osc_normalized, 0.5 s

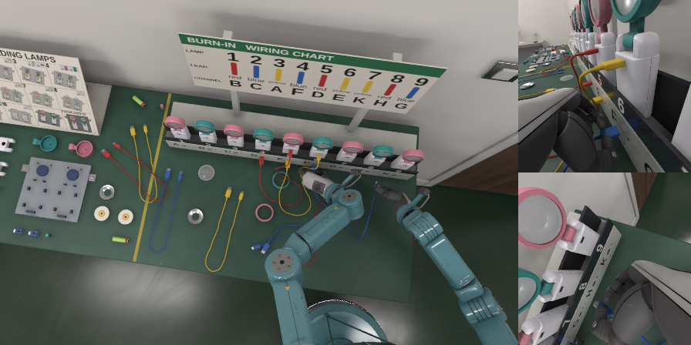R 607 78 128, 51 80 -33, 25 -49 -83, 1, tips 19 35 107, 18 58 108, 7 45 65. L 651 263 34, 57 1 -82, -3 -100 -3, 4, tips 17 -33 107, 18 -59 109, 7 -45 63. Base. Camera 291 400 1357, 24 3 -97, 14 -99 1

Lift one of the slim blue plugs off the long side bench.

[0.000, 0.000, 0.000, 0.000, 0.000, 0.000, 1.00, 0.000, 0.000, 0.000, 0.000, 0.000, 0.000, 0.000, 0.000, 0.000, 0.019, -0.016, 0.006, -0.003, 0.036, 0.115, 1.00, 0.000, 0.000, 0.000, 0.000, 0.000, 0.000, 0.000, 0.000, 0.000, 0.000, 0.000, 0.000]
